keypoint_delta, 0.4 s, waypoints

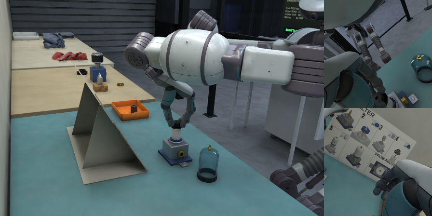R 62 300 1144, -1 100 0, -95 0 -32, 47, tips 22 25 153, 34 92 155, 9 91 155. L 62 359 875, -1 100 2, -95 0 -30, 16, tips 22 -39 153, 34 -74 156, 9 -77 153. Camera 1293, 1 34 94, 100 -4 0

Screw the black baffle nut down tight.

R500498500505501502496500499t500500500m500500500 L499500504515499513487499476t501481494i498512496m500505498
